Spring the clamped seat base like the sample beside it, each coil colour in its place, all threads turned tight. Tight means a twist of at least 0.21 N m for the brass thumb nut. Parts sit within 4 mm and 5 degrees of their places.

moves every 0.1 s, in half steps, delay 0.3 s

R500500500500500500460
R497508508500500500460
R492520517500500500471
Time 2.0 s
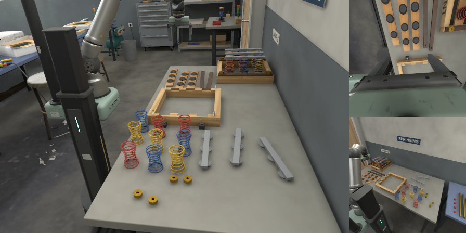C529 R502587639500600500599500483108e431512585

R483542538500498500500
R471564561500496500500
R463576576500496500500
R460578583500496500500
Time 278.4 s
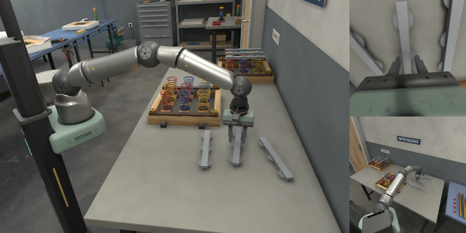C529 R553652464499600500403499525039e472569494

R500500502
hold
R500502500
R500506500
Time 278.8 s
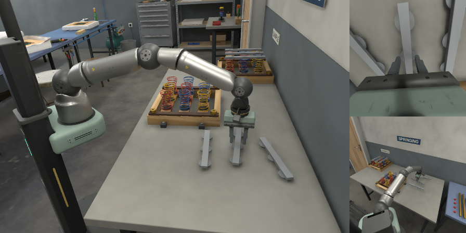C529 R553652463500600500403500525039e472569494

R500508500
R500508502
R500508502
R500510500
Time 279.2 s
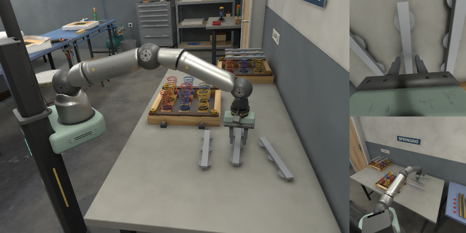C529 R553653463500600500403500525039e472569494

R500510500
R500508500
R500506500
hold
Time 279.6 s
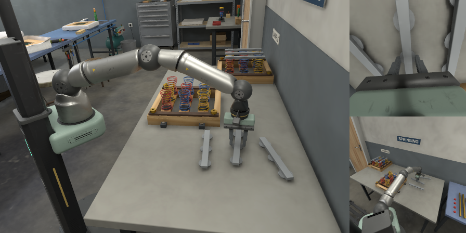C529 R553655464500600500403500525039e472570494

hold
R500500500500500500461
hold
hold
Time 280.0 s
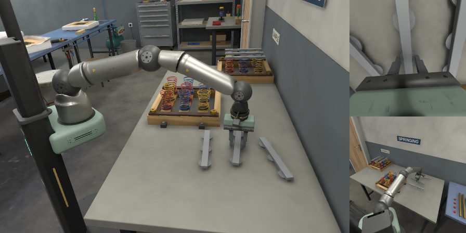C529 R553656464500600500403500525039e472571494

hold
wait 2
R494486513
R488470529
R481442552
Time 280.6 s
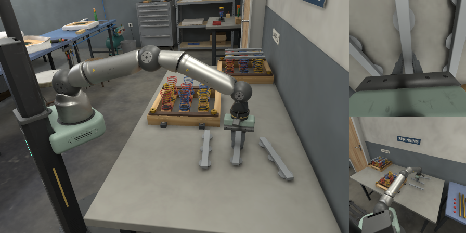C529 R553656464500600500403500525023e472571494

R474424571
R470414585
R467414588
R465414590
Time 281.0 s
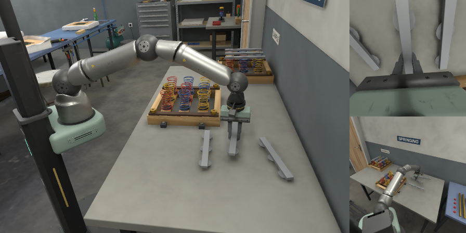C529 R549645474500600500403500525023e468557502

R465414590500498500500
R464420594500490500500
R464428600500478502500
R461450604500460502500
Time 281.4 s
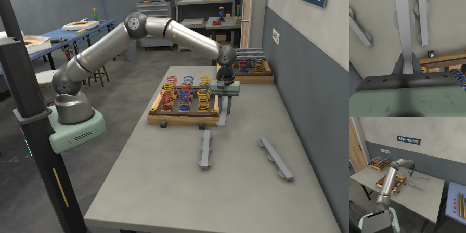C529 R542626494501600500403501525023e458539515

R461472608500446500500
R458486609500438500500
R458496611502434502500
R458500611502434502500
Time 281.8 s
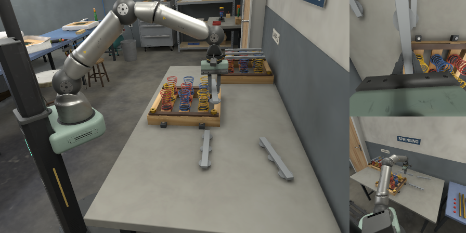C529 R533614517501600500400501497023e447528524

R458500609500434500500
R458500609500434500500
R460498610500436500500
R460500610500436500500
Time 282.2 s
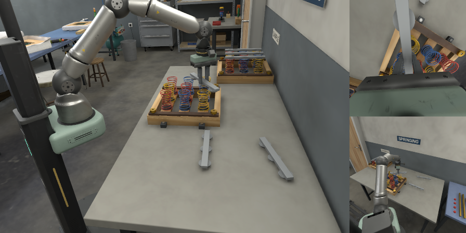C529 R524614541500600500414500448023e440524530

R459500605502434500500
R465512592502436500500
R474522573500442500500
R481524552500456500500
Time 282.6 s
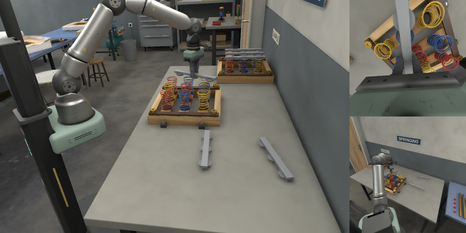C529 R515614565500600500450500413023e436523536

R488518531500472500500
R494508513500486500500
R499502504
hold
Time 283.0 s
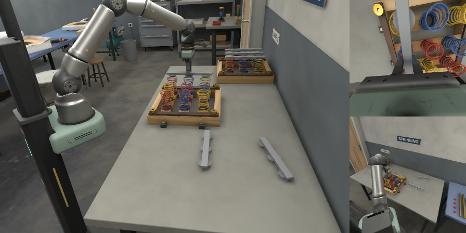C529 R510618577500600500482500402023e436524540

hold
R500502498
R500506498
R498508498
R498510498502500500500
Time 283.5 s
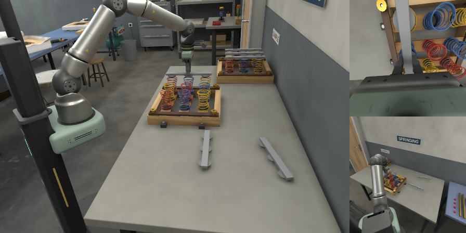C529 R510619578500600500484500401023e436525540

R500510500
R502510500
R500510500
R498510498
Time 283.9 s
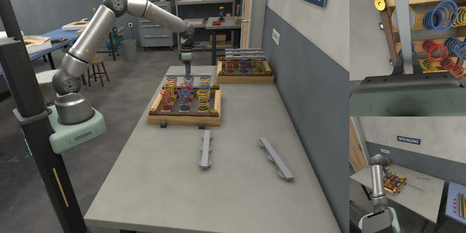C529 R510621577500600501484501401023e437525540

R500506500
R500502500
hold
hold
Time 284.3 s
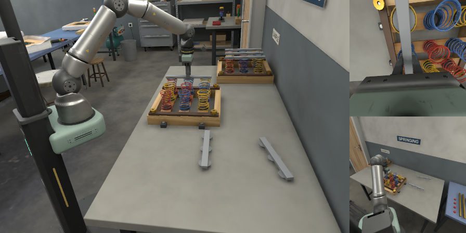C529 R510623577500600501484501401023e437526540

R500500500500500500516
hold
hold
hold
R500498500
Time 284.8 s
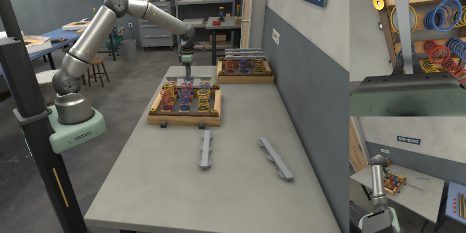C529 R510623577500600501484501401038e437526540

R501488496
R502474488500496500500
R503466464500488500500
R506466440500480500500
R508478416500470500500
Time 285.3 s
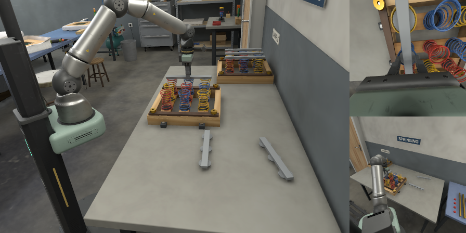C529 R510621577500600501484501401039e437525539

R510492398500460500500
R512500387500456500500
R512502385500456500500
R510500384498456500500
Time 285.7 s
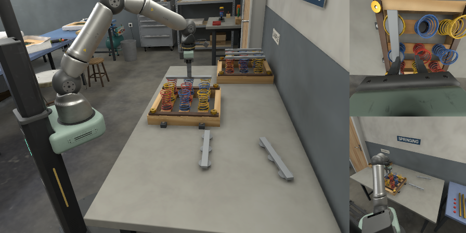C529 R512616562500600501503501400039e435519529

R510500384498454500500
R512500385500454500500
R512504385500454500500
R512516387500454500500
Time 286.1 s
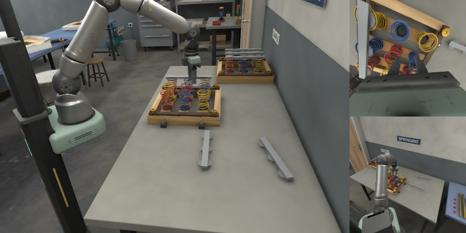C529 R514616536500600500536500407039e435517517

R510534388500456500500
R511556391498458500500
R510570398498458500500
R510578402500460500500
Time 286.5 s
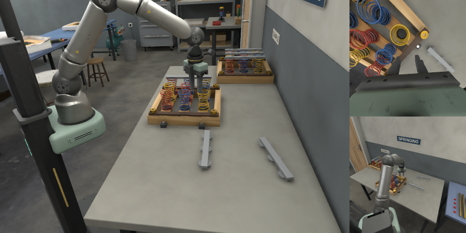C529 R517618511500600501566501425039e438518505

R510578400500462500500e536540432
R510574400500460498500
R510570400500460498500
R509560410500462500500
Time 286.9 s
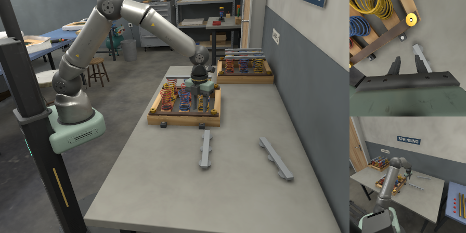C529 R519634488499600500586501449039e446525492

R508548426500468500500
R505532448498478498500
R502520470498486498500
R502508486
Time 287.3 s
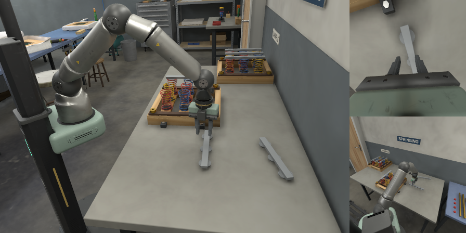C529 R521648468499600501597501476039e451535478

R501502494500498500500
hold
hold
R500502502
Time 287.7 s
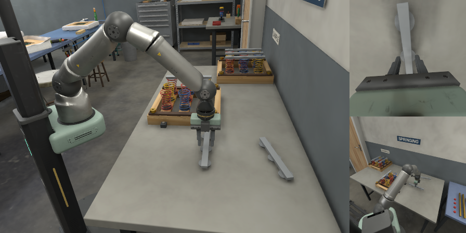C529 R522652462500600500599500485039e452538475

R500506502
R500510500
R500510500
R500510500
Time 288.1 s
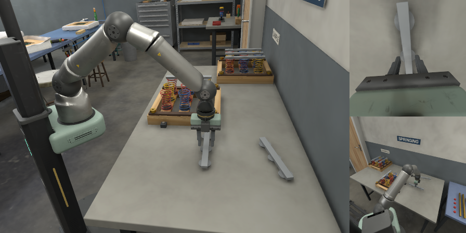C529 R522652462500600500599500485039e452538475

R500512500
R500510500
R500506500
hold
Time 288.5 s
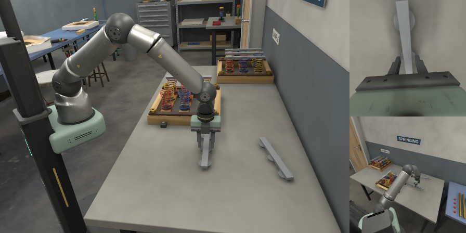C529 R522655462500600500599500485039e453539475

hold
R500500500500500500461
hold
hold
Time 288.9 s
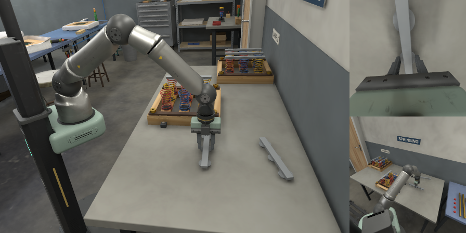C529 R522656462500600500599500485039e453539475

hold
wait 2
R500488500
R500470502500502500500
R497444510500506500500
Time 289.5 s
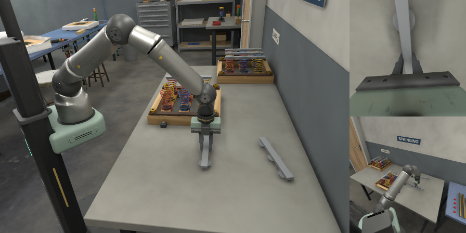C529 R522656462500600500599500485023e453539475

R497420524500512500500
R493408548500522500500
R490406569500532500500
R486410585500538502500
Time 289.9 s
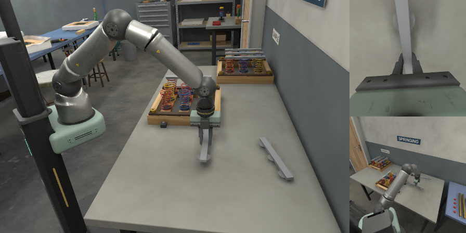C529 R521644464500600500598500480023e449533478

R485414591500542502500
R484424597500546500500
R483434605500548500500
R483456609500550502500
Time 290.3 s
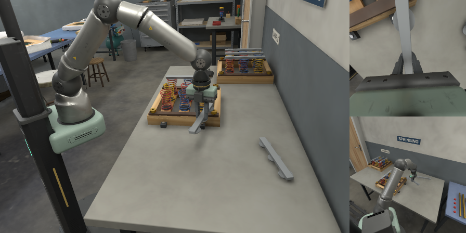C529 R518624482500600500589500453023e440521491

R484476611502552500500
R482490613502554500500
R482496615500554500500
R484502615500552500500
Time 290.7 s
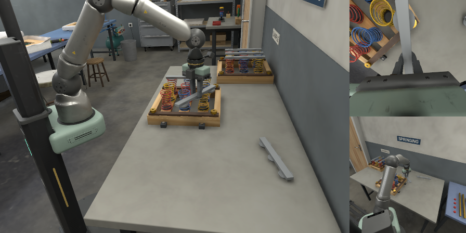C529 R515614505500600500565500424023e434515503

R482502615500552500500
R482500611500554500500
R483502609502552500500
R485512593502548500500
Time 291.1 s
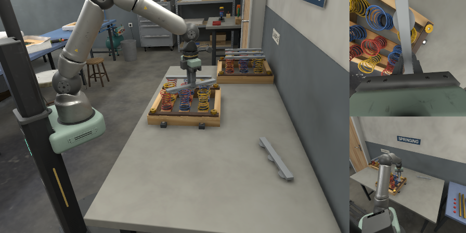C529 R511614531500600500530500404023e432514515

R487522575500544500500
R493522551500532500500
R496516530500518500500
R498510512500508500500
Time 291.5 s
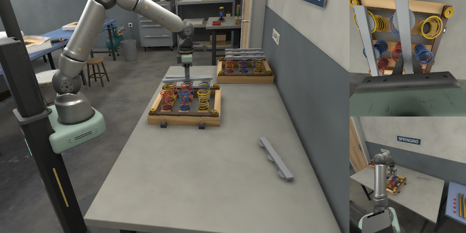C529 R507616551500600500493500400023e432516525

hold
hold
hold
hold
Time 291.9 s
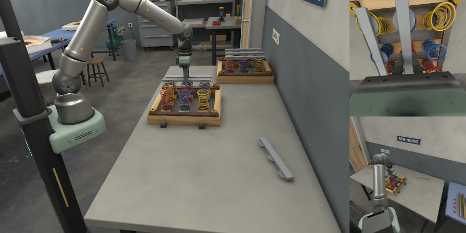C529 R507619555500600500484500401023e432517528

hold
R500502500500502500500
R500506500
R500510500
R500510500502500500500
R500510500
R500510500
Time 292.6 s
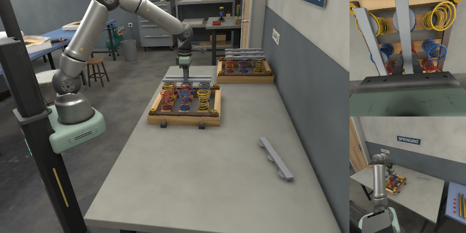C529 R507620555500600500483500401023e433517528

R500508500
R500506500
R500504500
hold
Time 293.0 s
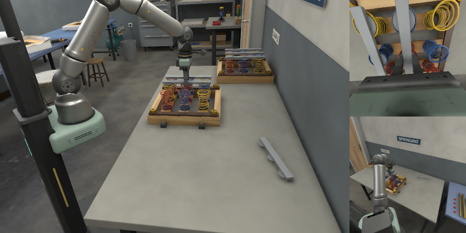C529 R507622555500600501483501401023e434518528

hold
hold
R500500500500500500516
hold
hold
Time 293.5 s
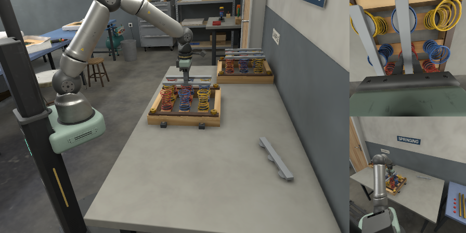C529 R507623555500600501483501401023e434518528

hold
R505492493500500498500
R513478482
R527468463499498494500
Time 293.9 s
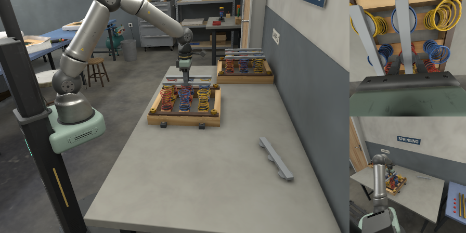C529 R507623555500600501484501401039e434518528

R547466440497496492500
R562474420498496488500
R571488409498496484500
R574498403499494482531
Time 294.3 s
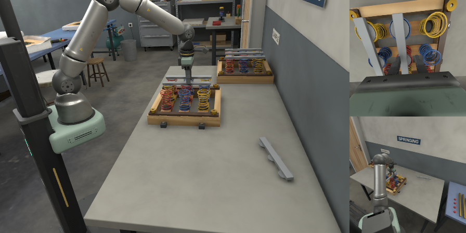C529 R513617547504600500485500401039e433517525

R577500402497492479500
R577500402497492477500
R577498402497492477500
R577498402499494478500
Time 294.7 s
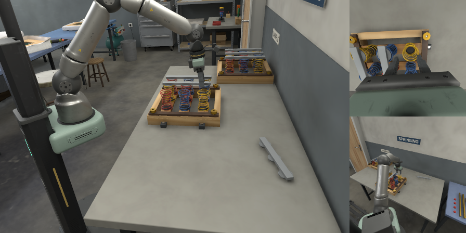C529 R529615526517599499490501401070e438518518

R576498404499494478500
R576498404497492477500
R576500404499492478500
R576510404499494478500
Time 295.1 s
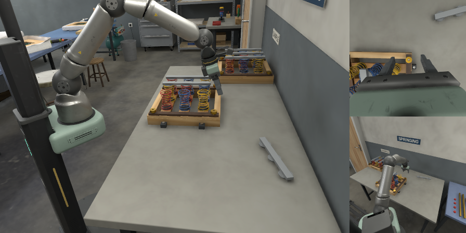C529 R546615505533594499495501400070e444522508

R576524404499494478500
R573546409501492478500
R569566413501492480500
R566578416501494480500
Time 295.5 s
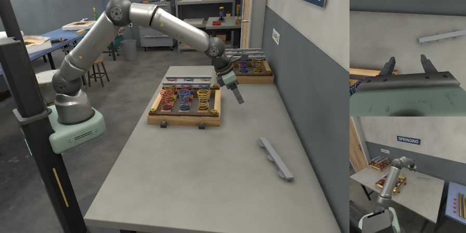C529 R563617484548588500501500400070e452531495

R566580420501494482500
R559576424502496484500
R554568431502496486500
R544552446502496488500
